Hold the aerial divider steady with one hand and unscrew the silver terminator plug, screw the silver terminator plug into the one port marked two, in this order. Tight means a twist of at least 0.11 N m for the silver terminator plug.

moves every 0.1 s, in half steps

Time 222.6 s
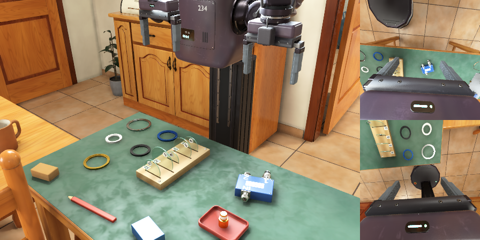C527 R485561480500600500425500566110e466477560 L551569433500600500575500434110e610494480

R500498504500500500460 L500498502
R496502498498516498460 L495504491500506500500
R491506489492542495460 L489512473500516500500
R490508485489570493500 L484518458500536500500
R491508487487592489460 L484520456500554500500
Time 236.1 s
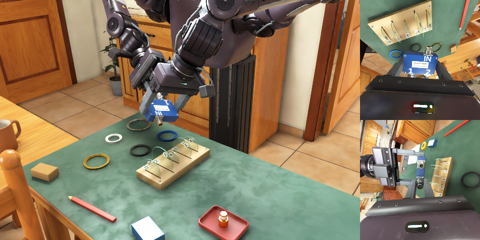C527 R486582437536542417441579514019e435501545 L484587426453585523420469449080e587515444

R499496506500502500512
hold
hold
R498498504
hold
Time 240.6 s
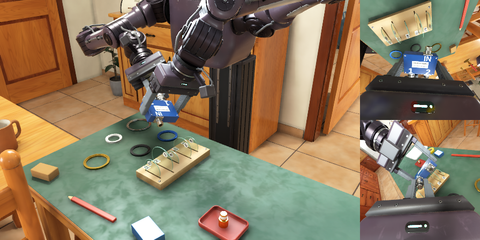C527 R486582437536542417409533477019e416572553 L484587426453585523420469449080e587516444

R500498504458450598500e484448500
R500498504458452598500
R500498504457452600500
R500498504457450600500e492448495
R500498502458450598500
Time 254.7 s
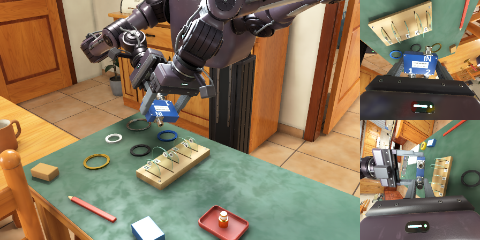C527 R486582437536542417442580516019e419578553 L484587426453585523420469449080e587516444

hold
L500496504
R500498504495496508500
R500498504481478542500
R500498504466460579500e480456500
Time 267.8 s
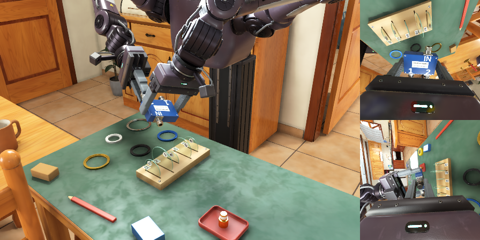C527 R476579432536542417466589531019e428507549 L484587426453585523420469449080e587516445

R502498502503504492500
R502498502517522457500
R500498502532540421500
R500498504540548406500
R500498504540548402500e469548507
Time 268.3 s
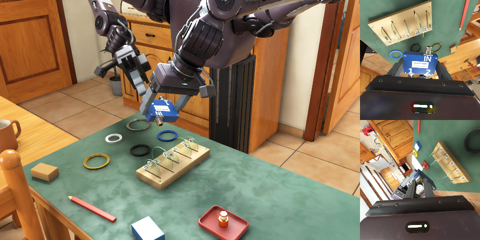C527 R476579432535543417531579554019e422514551 L484587426453585523420469449080e587516445

R502498502540550402500
R502498502540550402500
R502496502540550402500
R500498502540550402500e482550502
R500496502540550402500
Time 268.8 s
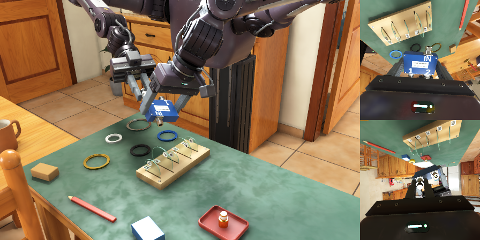C527 R477579431536543417593493537019e415527553 L484587426453585523420469449080e587516445

R500498502540550402500
R500498502540550402500
R500498502540550402500e492548501
R500498502540550402500
R500496502540550402500
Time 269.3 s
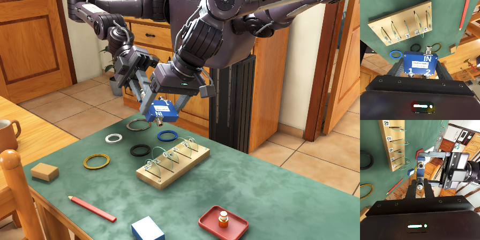C527 R477579431536542417549416478019e412541554 L484587426453585523420469449080e587516445

R500496502540550402500
R500498502540550402500e502546496
R500498502540550402500
R500498502541550400500
R500498502541550400500e509548495
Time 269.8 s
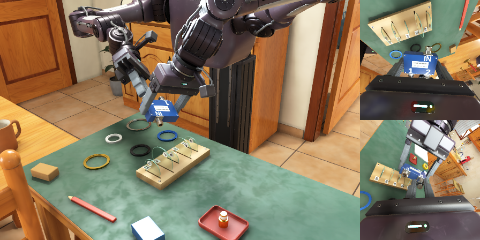C527 R477579431536542417449434445019e412554554 L484587426453585522420469449080e587515445

R500498502542550402500
R500498502542550402500
R500498502540550402500e513546495
R500498502540550402500
R500498502540550402500
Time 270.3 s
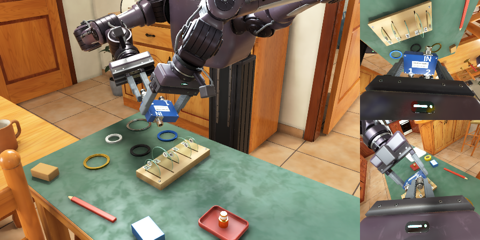C527 R476579431536542417407528474019e415567553 L484587426453585523420469449080e587515444

R502498502540550402500
R502498502542550402500e521544492
R502498502540550402500
R502498502538546407500
R502498502524528442500
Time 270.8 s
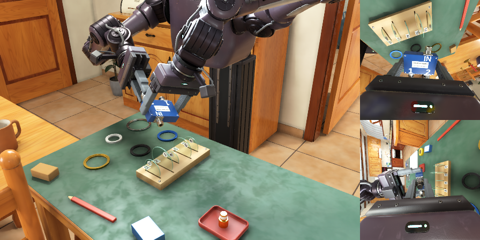C527 R477579431535543417465588530019e422580551 L484587426453585523420469449080e587515445

hold
hold
R502498504498500498500
hold
hold
hold
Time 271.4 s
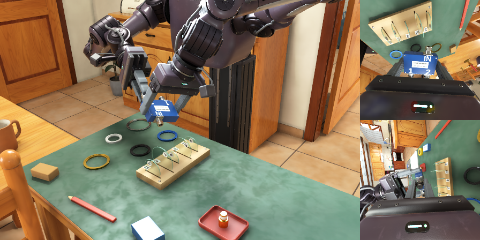C527 R477579431536542417468589532019e422581551 L484587426453585523420469449080e587515445

hold
R502496502
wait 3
R502498502500500500512
hold
hold
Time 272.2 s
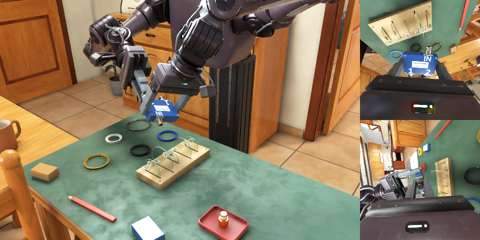C527 R477579431535543417468589532022e422581551 L484587426453585523420469449080e587515445

hold
hold
R500498504
R500498504490488523500e490484503
R500498504471468561500
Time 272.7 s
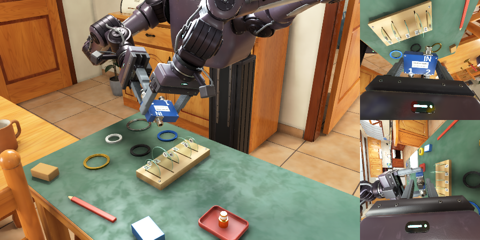C527 R477579431536542417454586524031e422580551 L484587426453585523420469449080e587515445

R500498504461454588500
R500498504458450598500
R500498502458452598500e477448504
R500498504458452598500
R498496504458450598500
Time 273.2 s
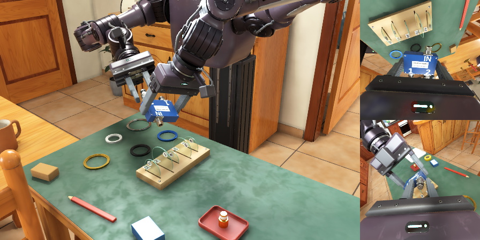C527 R477579431536542417407512466031e415567553 L484587426453585523420469449080e587515444

R500498504458450598500
R500498502458452598500e488450501
R502498504457452600500
R500498504457450600500
R500498504460450598500
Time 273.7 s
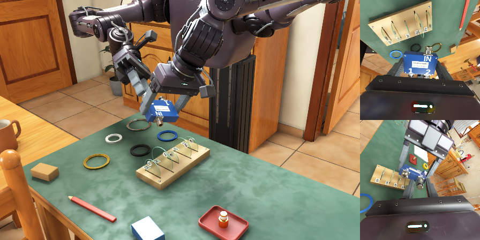C527 R477579431536542417464424446031e412554554 L484587426453585523420469449080e587515445

R500498502458452598500e496450498
R500498504458450598500
R500498504458450598500
R500496504458450598500
R502498504458450598500e507452495
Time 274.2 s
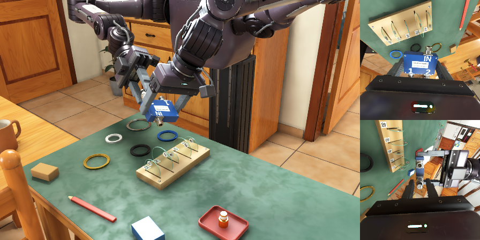C527 R477578431536542417562423488031e412541554 L484587426453585523420469449080e587516445

R502498502458450598500
R500498502458452598500
R500498504458452598500e513452493
R500498504458450598500
R500498504458450598500
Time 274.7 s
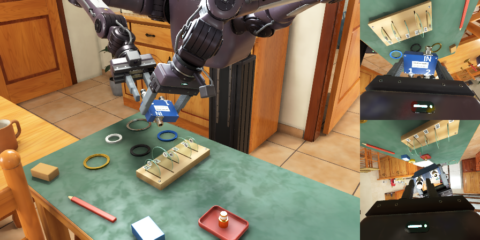C527 R477579431536542417590510543031e415527552 L484587426453585523420469449080e587515445

R500498502458450598500e521452490
R502498502458450598500
R500498502458452598500
R500498504458452598500
R500498504458450598500e536452486
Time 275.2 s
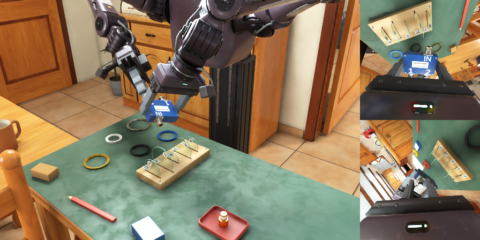C527 R477578431536542416515586549031e422515550 L484587426453585523420469449080e587515444

R500498504460450598500
R500498504468462577469
R500498502484482537500
hold
R498498504500500500500
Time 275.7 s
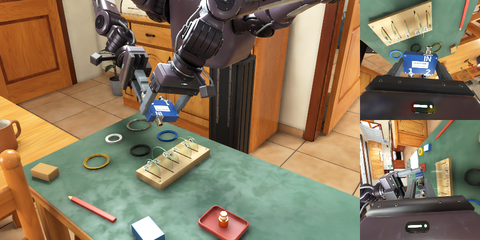C527 R477579431536542417466589531019e428507548 L484587426453585523420469449080e587515445

R500498504
hold
R502496502508512477500
R502498502527532436500
R500498504538544409500
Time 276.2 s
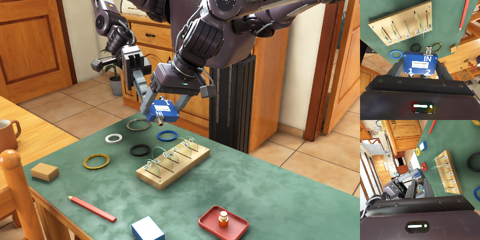C527 R477579431536543417500589546019e425510549 L484587426453585523420469449080e587516445

R500498504540548402500e467548509
R500498504540550402500
R502496502540550402500
R502496502540550402500
R500496502540550402500e479550504
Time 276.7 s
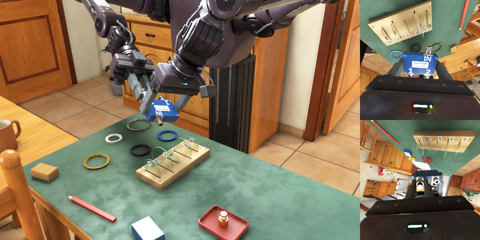C527 R477579431536543417584524548019e417523552 L484587426453585523420469449080e587516445

R500498504540550402500
R500498504540550402500
R502498502541550400500e488552501
R502496502541550400500
R502496502540550402500
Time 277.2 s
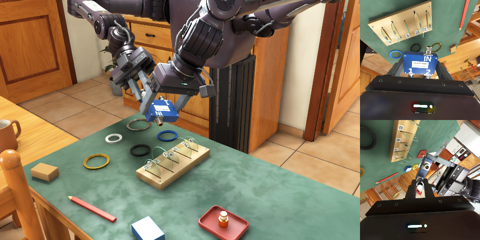C527 R477579431535542417572431496019e413537553 L484587426453585523420469449080e587515445

R502496502540550402500e496548498
R500496502540548402500
R500496504540548402500
R500498504541550400500e500552502
R502498502541550400500
